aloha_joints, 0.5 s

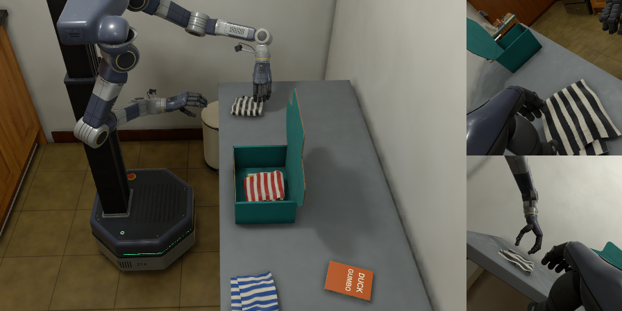R joints -29 -27 -32 91 -117 -62 114, 312 -9 841, 79 5 -61, 61 4 79, 65, tips 15 7 125, 21 87 126, 4 87 125, -13 87 122, -28 91 108. L joints 15 57 -57 47 83 -78 -78, 557 43 859, -1 -3 -100, 11 99 -3, 46, tips 15 -16 124, 21 -77 125, 4 -77 125, -13 -78 122, -28 -80 109. Torso joints 611. Base. Camera 399 -1558 2044, 3 72 -69, 100 -4 0
[0.264, 0.996, -0.996, 0.824, 1.444, -1.364, -1.358, 0.48, 0.015, -0.016, 0.124, 0.021, -0.077, 0.125, 0.004, -0.077, 0.125, -0.013, -0.078, 0.122, -0.028, -0.080, 0.109, -0.508, -0.480, -0.564, 1.589, -2.034, -1.090, 1.998, 0.68, 0.015, 0.007, 0.125, 0.021, 0.087, 0.126, 0.004, 0.087, 0.125, -0.013, 0.087, 0.122, -0.028, 0.091, 0.108, 0.611, 0.000, 0.000, 0.000]

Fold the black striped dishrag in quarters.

[0.185, 0.983, -0.979, 0.679, 1.454, -1.325, -1.490, 0.48, 0.015, -0.016, 0.124, 0.021, -0.078, 0.125, 0.004, -0.077, 0.125, -0.013, -0.078, 0.122, -0.028, -0.080, 0.109, -0.520, -0.368, -0.651, 1.288, -2.103, -1.316, 2.189, 0.81, 0.015, 0.000, 0.125, 0.021, 0.094, 0.126, 0.004, 0.093, 0.125, -0.013, 0.094, 0.122, -0.028, 0.095, 0.107, 0.611, 0.000, 0.000, 0.000]
